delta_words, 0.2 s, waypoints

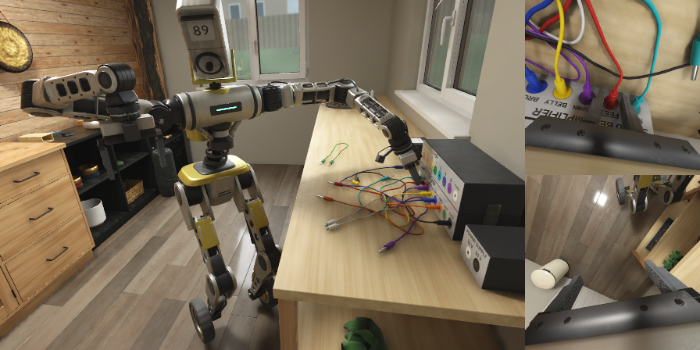R -320 247 684, 0 100 0, 85 0 53, 110. L 520 462 983, 44 89 -10, 20 1 98, 29. Base. Camera 507, -2 38 92, 100 6 0

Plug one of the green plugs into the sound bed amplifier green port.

R right 0 L left 12 up 18 away 7 tipaway 0 B500500500
